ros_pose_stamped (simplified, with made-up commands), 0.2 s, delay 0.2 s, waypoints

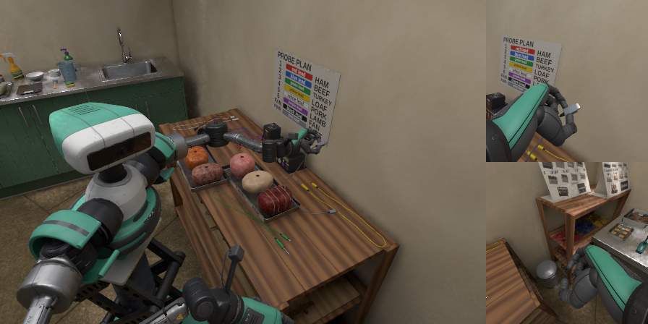R 537 -213 239, 18 56 -81, 94 -35 -3, 11, tips 18 28 106, 18 66 107, 6 44 74, -10 40 66, -21 39 60. L 634 379 339, 86 20 -47, -1 -91 -41, 5, tips 21 -33 107, 18 -60 109, 6 -45 62, -10 -43 55, -22 -42 50. Base. Camera 541 -567 905, -17 80 -57, 98 21 0
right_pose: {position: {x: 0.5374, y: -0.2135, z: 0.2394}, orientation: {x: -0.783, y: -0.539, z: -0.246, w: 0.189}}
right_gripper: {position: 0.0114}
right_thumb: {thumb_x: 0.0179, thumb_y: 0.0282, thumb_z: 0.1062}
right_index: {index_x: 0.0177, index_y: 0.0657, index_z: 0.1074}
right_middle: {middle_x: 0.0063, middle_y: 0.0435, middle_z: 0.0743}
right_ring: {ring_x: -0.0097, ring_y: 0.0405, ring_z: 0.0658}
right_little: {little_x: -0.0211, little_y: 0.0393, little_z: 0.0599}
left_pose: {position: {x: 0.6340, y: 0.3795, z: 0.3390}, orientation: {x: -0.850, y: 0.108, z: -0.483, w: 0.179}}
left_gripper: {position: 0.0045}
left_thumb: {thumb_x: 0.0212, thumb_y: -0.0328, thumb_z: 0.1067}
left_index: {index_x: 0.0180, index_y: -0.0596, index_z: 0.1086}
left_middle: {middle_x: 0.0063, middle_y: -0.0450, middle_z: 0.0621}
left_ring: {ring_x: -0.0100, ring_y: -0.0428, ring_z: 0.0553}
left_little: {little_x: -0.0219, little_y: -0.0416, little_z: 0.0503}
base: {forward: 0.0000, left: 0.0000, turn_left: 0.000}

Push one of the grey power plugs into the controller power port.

right_pose: {position: {x: 0.5377, y: -0.2140, z: 0.2388}, orientation: {x: -0.785, y: -0.537, z: -0.246, w: 0.186}}
right_index: {index_x: 0.0176, index_y: 0.0659, index_z: 0.1075}
right_middle: {middle_x: 0.0063, middle_y: 0.0435, middle_z: 0.0745}
right_ring: {ring_x: -0.0098, ring_y: 0.0408, ring_z: 0.0659}
right_little: {little_x: -0.0207, little_y: 0.0393, little_z: 0.0599}
left_pose: {position: {x: 0.6229, y: 0.3935, z: 0.3170}, orientation: {x: -0.871, y: 0.060, z: -0.457, w: 0.170}}
left_gripper: {position: 0.0000}
left_thumb: {thumb_x: 0.0212, thumb_y: -0.0558, thumb_z: 0.0907}
left_index: {index_x: 0.0230, index_y: -0.0376, index_z: 0.0926}
left_middle: {middle_x: 0.0063, middle_y: -0.0450, middle_z: 0.0622}
left_ring: {ring_x: -0.0102, ring_y: -0.0429, ring_z: 0.0551}
left_little: {little_x: -0.0214, little_y: -0.0412, little_z: 0.0508}
base: {forward: -0.0003, left: -0.0005, turn_left: 0.000}
